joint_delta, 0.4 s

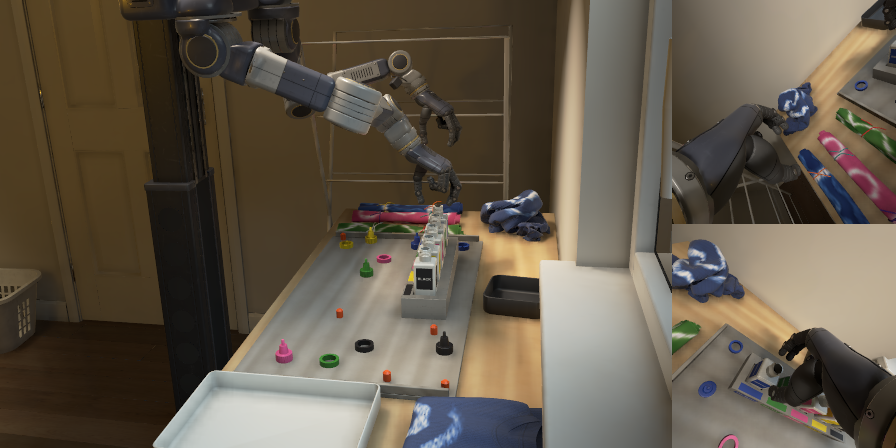R joints -1 67 -101 78 31 -74 94, 486 86 163, -1 0 -100, 100 0 -1, 51, tips 15 14 125, 24 80 126, 6 80 125, -10 40 66, -22 39 60. L joints 89 49 -72 91 63 -70 -26, 462 425 228, 0 0 -100, -97 26 0, 60, tips 15 -9 124, 24 -84 125, 7 -84 125, -10 -40 66, -22 -39 60. Torso joints 733. Base. Camera 652 -1601 674, -22 92 -32, 97 22 -5

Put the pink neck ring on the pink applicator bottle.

R473445475594452347670499t500501500i500500500m500500500r500500500l500501499 L500500500499500500500501t500500500i500500500m500500500r500500500l500500500
